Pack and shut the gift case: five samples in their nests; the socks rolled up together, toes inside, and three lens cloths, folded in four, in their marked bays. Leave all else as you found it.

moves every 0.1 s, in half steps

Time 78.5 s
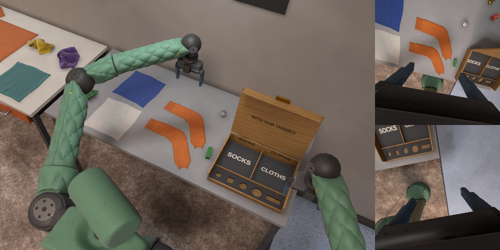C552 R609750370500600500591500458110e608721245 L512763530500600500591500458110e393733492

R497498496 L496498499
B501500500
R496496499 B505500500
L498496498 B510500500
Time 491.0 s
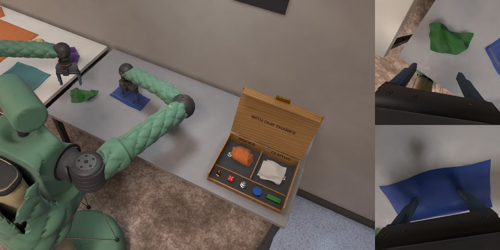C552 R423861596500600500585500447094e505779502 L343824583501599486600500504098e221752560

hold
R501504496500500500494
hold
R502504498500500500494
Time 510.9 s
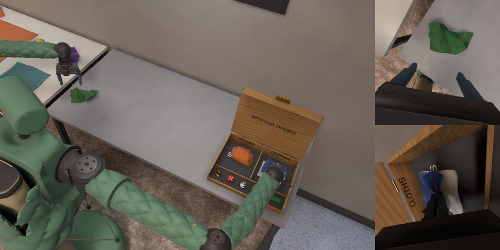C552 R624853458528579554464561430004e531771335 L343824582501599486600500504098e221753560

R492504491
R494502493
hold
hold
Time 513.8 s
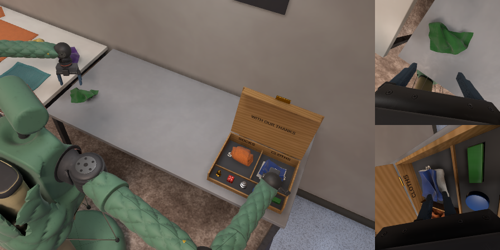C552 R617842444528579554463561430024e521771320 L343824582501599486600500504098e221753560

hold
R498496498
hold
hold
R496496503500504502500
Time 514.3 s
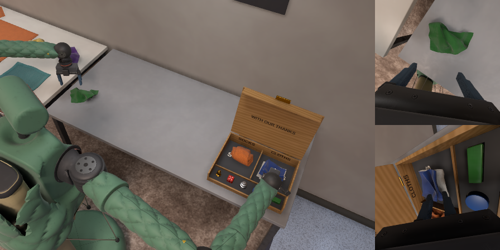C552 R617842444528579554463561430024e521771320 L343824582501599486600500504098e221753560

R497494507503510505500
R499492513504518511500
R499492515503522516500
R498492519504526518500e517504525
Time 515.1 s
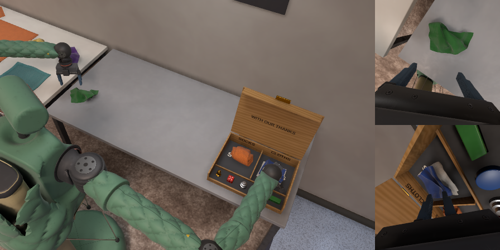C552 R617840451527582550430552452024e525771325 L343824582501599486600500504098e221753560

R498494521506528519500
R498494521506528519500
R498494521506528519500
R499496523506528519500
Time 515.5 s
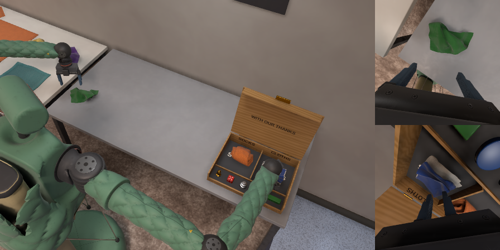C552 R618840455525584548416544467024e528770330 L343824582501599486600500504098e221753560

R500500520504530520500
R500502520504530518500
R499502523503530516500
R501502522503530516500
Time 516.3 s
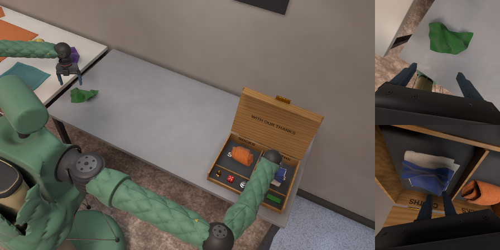C552 R619843465523588542403521510024e534769340 L343824582501599486600500504098e221753560

R501510524503530516500
R501508522501530516500
R501508524503530516500
R501506522503528516500
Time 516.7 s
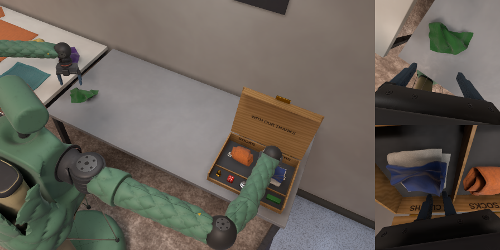C552 R620846470521590539406507534024e537769346 L343824582501599486600500504098e221753560

R500506520503526514500
R499504515502520510500
R500502508502514508500
hold
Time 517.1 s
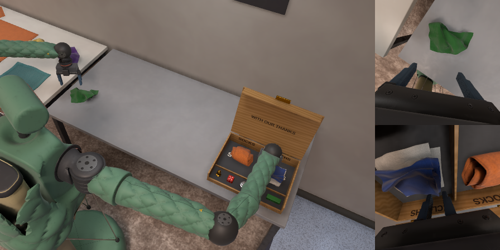C552 R620848473519591538411500546024e539770350 L343824582501599486600500504098e221753560

R498496500500502500500
hold
hold
R498496500500500500500
hold
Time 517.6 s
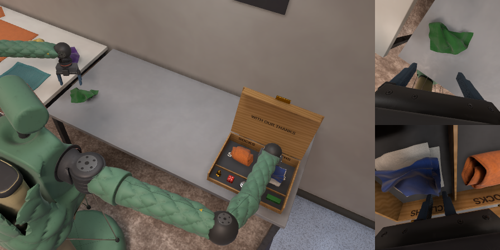C552 R620848473520591537411500546024e539770351 L343824582501599486600500504098e221753560

R496498501
R498502500
R499508504
R499514506
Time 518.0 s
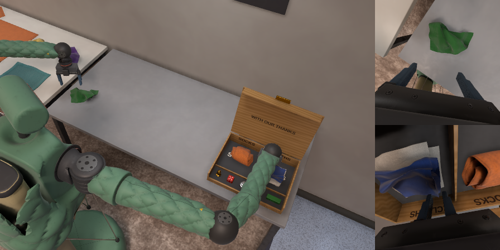C552 R620849474519591537411500546024e539770352 L343824582501599486600500504098e221753560

R499518506
R499516506
R499514504
R497510505
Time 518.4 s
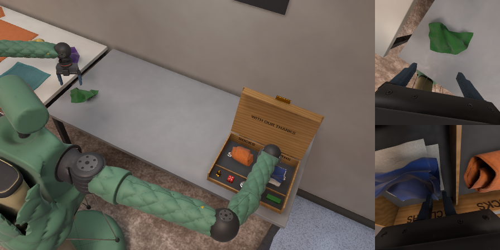C552 R620853475519591537411500546024e540770354 L343824582501599486600500504098e221753560

R496508503
R497504505
R498502502
hold
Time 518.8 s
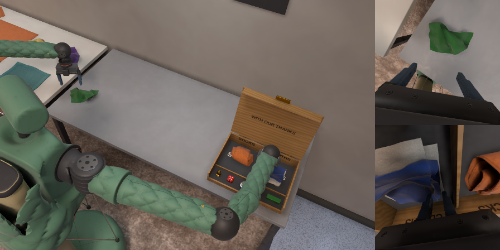C552 R620856476519591537411500546024e540771355 L343824582501599486600500504098e221753560

hold
R498494498
hold
R498494498500500500490
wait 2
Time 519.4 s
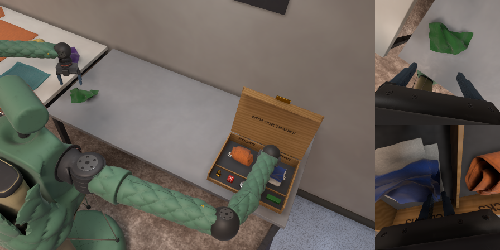C552 R620855476519591537411500546014e540771355 L343824582501599486600500504098e221753560

hold
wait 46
R498496500500500500493
R498496500500500500493
R498496498500500500493
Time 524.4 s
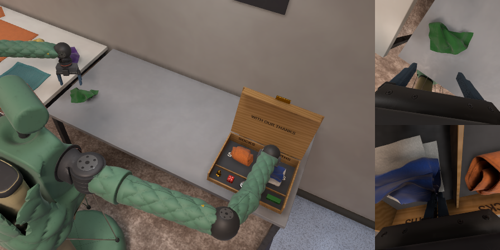C552 R621855476519591537411500546004e540771355 L343824582501599486600500504098e221753560

hold
hold
R498496500500500500495
hold
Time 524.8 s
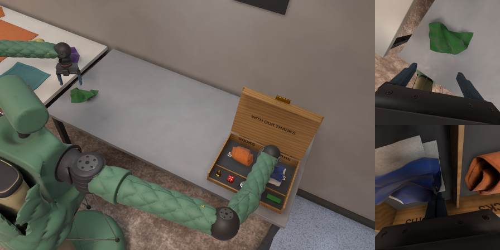C552 R621855476519591537411500546002e540771355 L343824582501599486600500504098e221753560

hold
hold
hold
R495486495
R494476491
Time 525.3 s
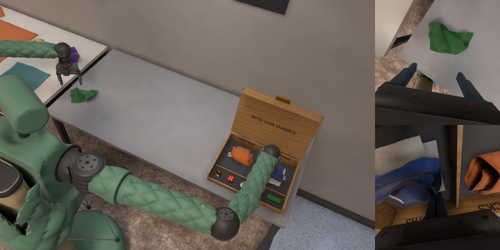C552 R620854476519591537411500546002e540770355 L343824582501599486600500504098e221753560

R491460486
R490450482
R489442478
R489438476
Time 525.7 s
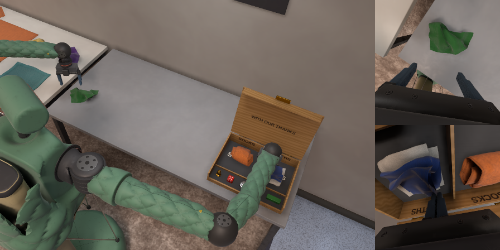C552 R619845472519591537411500546002e538769349 L343824582501599486600500504098e221753560

R487436478
R489434478e492502481
R488434480e492506483 Le507496507
R490438480e493506487
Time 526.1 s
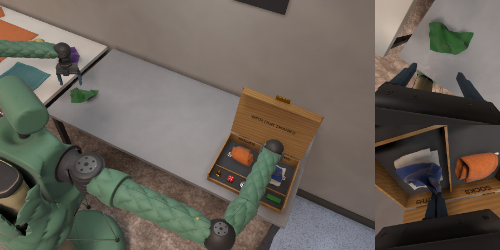C552 R617834468519591537411500546002e535769343 L343824582501599486600500504098e221753560

R490432482
R488436480
R490434482
R490434482
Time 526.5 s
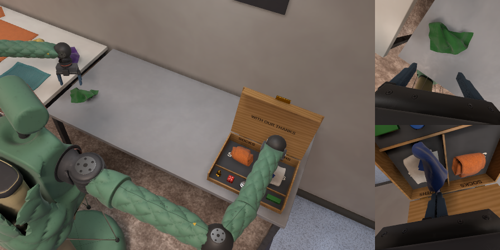C552 R615819464519591537411500546002e533769339 L343824582501599486600500504098e221752560

R489434484
R489434486
R489432488
R490432490
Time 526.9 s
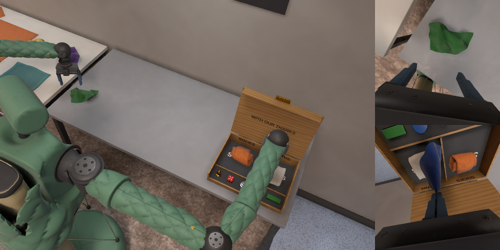C552 R613806461519591537411500546002e532769337 L343824582501599486600500504098e221752560

R488434492498502500500
R487434495495504503500
R485436499493506506500
R486434501493506507500
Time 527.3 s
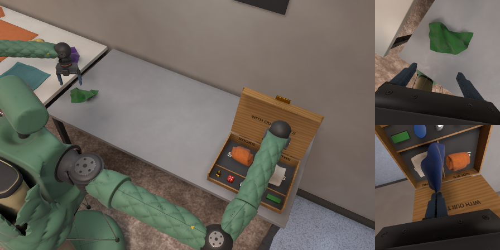C552 R611794460518592534413499548002e533768338 L343824582501599486600500504098e221752560

R486434501493506507500
R484434503491506506500
R483432506491508506500
R483434506493508506500
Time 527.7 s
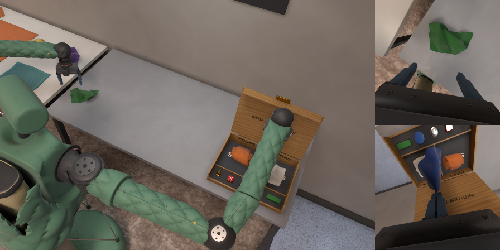C552 R609780461515595528415498553002e535767344 L343824582501599486600500504098e221752560

R485438505493506506500
R486444503493506506500
R488456502
R492470502496502503500
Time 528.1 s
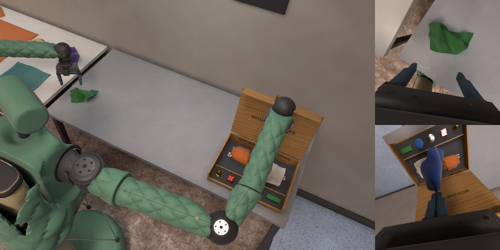C552 R607771462513596524417497556002e538765349 L343824582501599486600500504098e221752560

R494482499
hold
hold
hold
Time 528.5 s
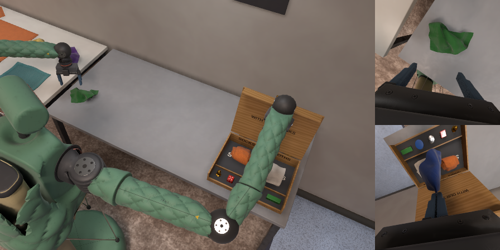C552 R606769462512597523418497556002e539765351 L343824582501599486600500504098e221752560

hold
hold
R498498500
hold
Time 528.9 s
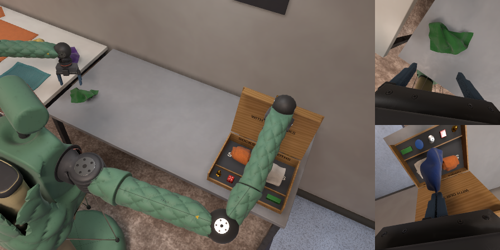C552 R606769463512597523417497556002e539765351 L343824582501599486600500504098e221752560

hold
hold
hold
hold
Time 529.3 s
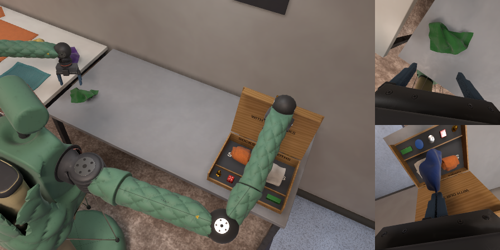C552 R606769463512597523417497556002e539765351 L343824582501599486600500504098e221752560

hold
hold
hold
hold
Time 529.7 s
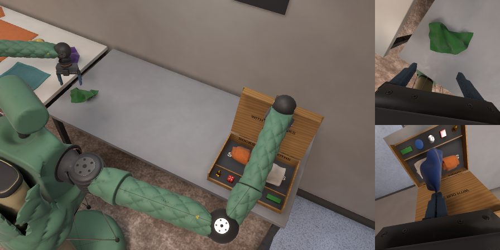C552 R606769463512597523417497556002e539765351 L343824582501599486600500504098e221752560

hold
hold
hold
hold
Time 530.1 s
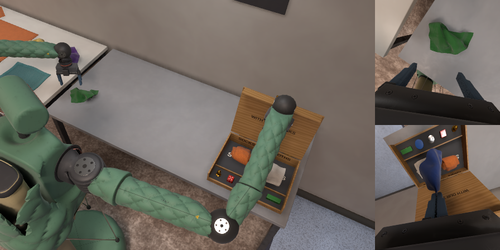C552 R606769463512597523417497556002e539765351 L343824582501599486600500504098e221752560

hold
hold
hold
hold
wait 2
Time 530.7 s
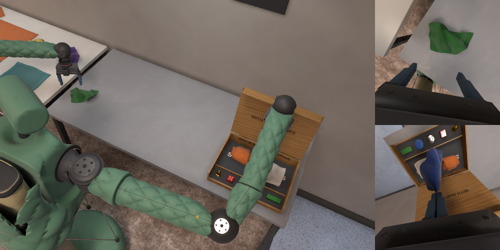C552 R606769463512597523417497556002e539765351 L343824582501599486600500504098e221752560

hold
hold
hold
R483496506500504500500 L502496500498498498500
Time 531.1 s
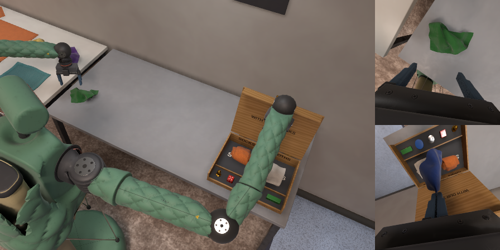C552 R606769463512597523417497556002e539765351 L343824582501599486600500504098e221752560

R468496515500508502500 L510492500495494495500
R450496525498510502500 L519488502490490492500
R435494532497512505500 L523486503485488489496
R424496536497516505500 L529484504481486488500
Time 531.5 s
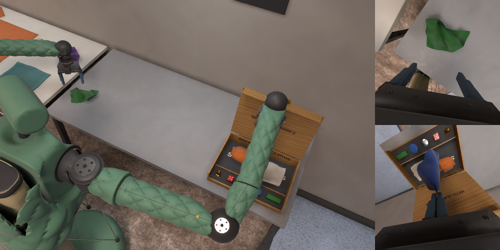C552 R598769467512597521422496562002e539765351 L347822583506598479599496510098e222753561

R418496539497518505500 L531482504481484488494
R418496539497518507500 L531480504481484488500
R418496537497518507500 L531482504481484486497
R416496540499518506500 L533482503481484486500
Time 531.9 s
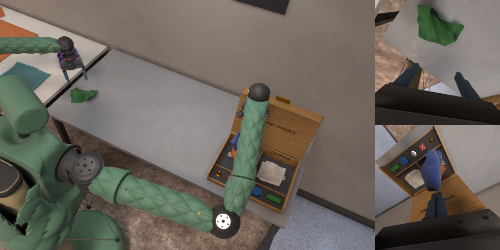C552 R581769476510598517431495572002e540764355 L354819584518593467597489523089e224754563

R418496539499516504500 L531482504481484486500e517506513
R418496539497518507500 L533480503481484486500e517504513
R416496540497518507500e513486542 L533480503481484486495e519506510
R417496542497518507500 L533480503481484488500
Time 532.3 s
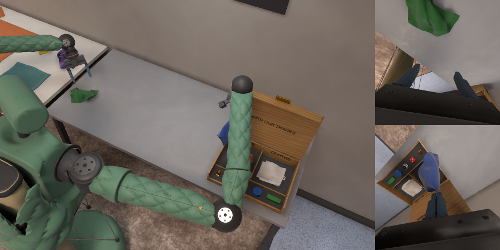C552 R566770484509599515440493580002e542763360 L362815585531585458592484535084e226755564

R411492543497518505500 L533480503481484488500
R409492545497518505500 L533480503481484486500
R417498542497518507500 L533484501481484486495
R421498545497518507500 L535482501481482486500
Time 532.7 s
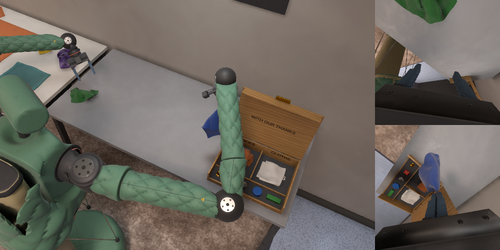C552 R548769493507599512451493587002e544761369 L369812586544575451586482548079e228758565

R427498550499518504500 L535482501483484487500
R430496555498516502500 L537484501483484487500
R433496559498516502500 L539484500485482487500
R435498562498516502500e511478583 L539482500485482489500e519508510
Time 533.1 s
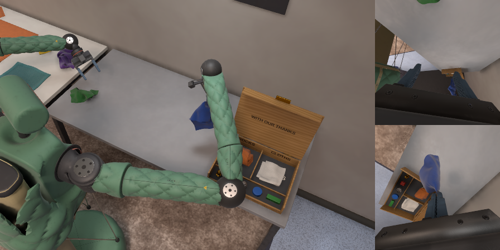C552 R534769504506599509463493593002e547758382 L378809586556565448577481560079e230761567

R438500566498516502500 L538484498485482489497e519508512
R442498565498516502500 L538484498487484488500e519510512
R440500565499516504500 L538486498487484486500
R440498565498516502500 L538486498487482486500
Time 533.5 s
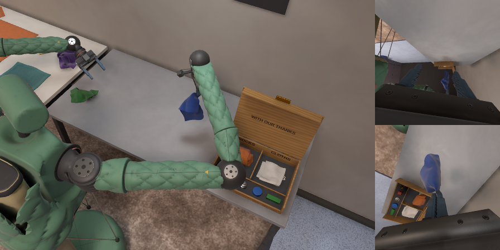C552 R522770518505600507474494596002e548754397 L386806586567555450568482571076e232762568

R440498567498516502500 L540486498485482489500
R440498567498516502500 L540486498485482489500
R440498565498516502500 L540486496485484489500
R440498565498516502500 L540486496485484489497
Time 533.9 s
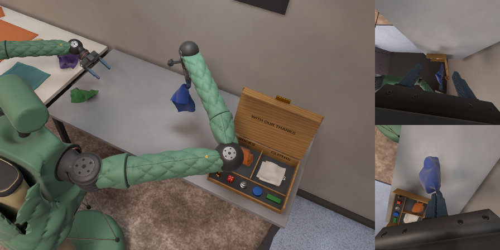C552 R510770533504600505485495599002e547751415 L395804586577544453557485581076e234766569

R442500565498516502500e484484593 L540486496487484488500
R442500565498516502500 L540488496487482488500
R440498565498516502500 L540486498487482486500e521522512
R442498565498516502500 L538486498487482486500
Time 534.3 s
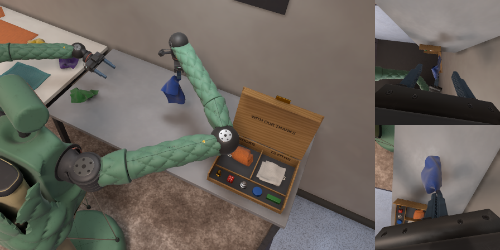C552 R499771545503600503496497600002e544748433 L403802586584534459547488587073e236769571

R444500565498516502500 L538486498485482489500
R442500565498516502500 L540486498485484489500
R444500563498516502500 L538486498487484488497
R445500560498514502500 L536486499487484488500
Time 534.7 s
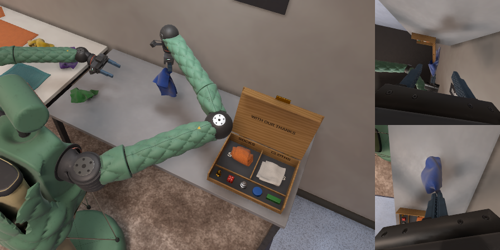C552 R486771561501600501509499600002e539746449 L412799586592522467534495594073e239774572

R450498555498514502500e465490579 L534488497488484490500
R462498543500510500500 L526490497491488494500
R473496528500508500500 L520490496495492495500
R488498511 L509492496497496496500
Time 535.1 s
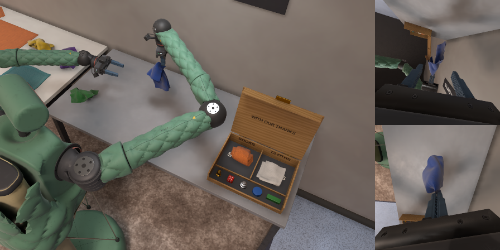C552 R478772571501600500516500599002e533743460 L418798586596515474526500597070e242778574

hold
hold
L500498498
hold
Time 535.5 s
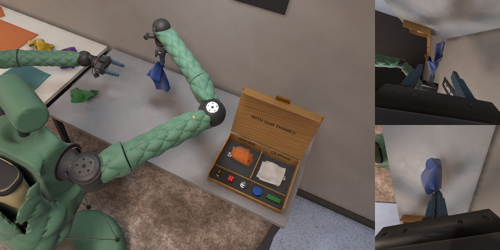C552 R477772572500600500517500599002e533743461 L418798586596514475525500597070e242778574

hold
R502498498
R503498495 L500498498
hold
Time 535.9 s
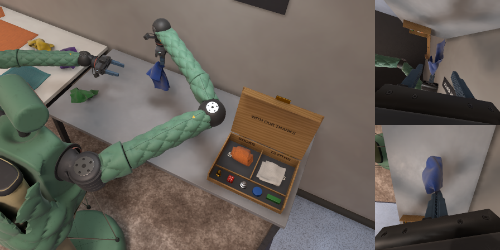C552 R478772572500600500517500599002e533743461 L418798586596514475525500597070e242779574

hold
hold
hold
hold
